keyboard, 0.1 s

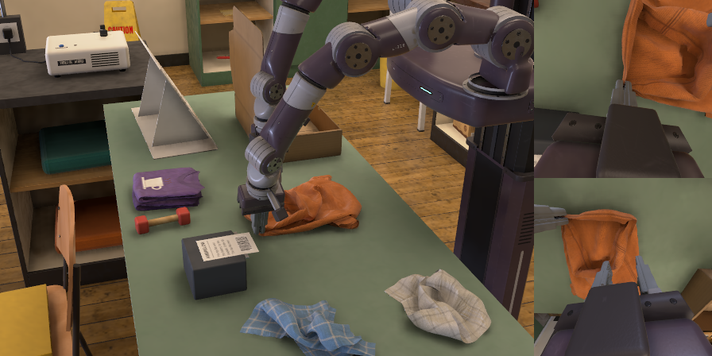R 0 723 1395, 1 100 1, -50 0 87, 44. L -27 787 1260, -8 95 30, 96 -1 27, 3. Base. Camera 815, 0 47 89, 100 1 0

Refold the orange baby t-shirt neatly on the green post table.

R> f3 s2 e3 L> f1 i1 x1
